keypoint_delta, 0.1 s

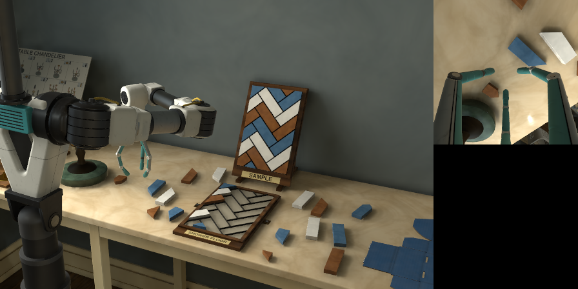R -287 863 1820, 0 100 -1, -21 0 -98, 62, tips 0 -37 200, 32 19 199, -32 19 199. Base. Camera 916, 0 38 92, 100 0 0

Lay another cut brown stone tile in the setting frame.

R437519517489499509510501497t500500500i500500500m500500500 B500500500
